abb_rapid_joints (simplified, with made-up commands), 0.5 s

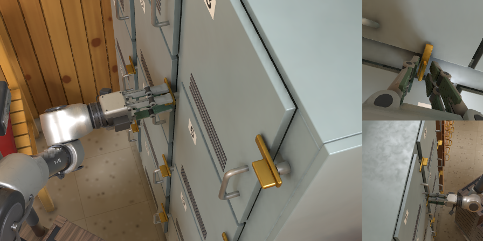R joints -103 12 129 -117 70 57, 304 522 1221, 70 72 0, 1 0 100, 26. Camera 609 -73 2215, -20 48 -85, 89 45 4
MoveAbsJ [-102.8,12.4,129.4,-117.0,70.1,56.7], v10, fine, tool0;
g_MoveTo 25.8;

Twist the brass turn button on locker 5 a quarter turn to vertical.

MoveAbsJ [-103.0,12.1,129.5,-116.8,70.1,56.5], v10, fine, tool0;
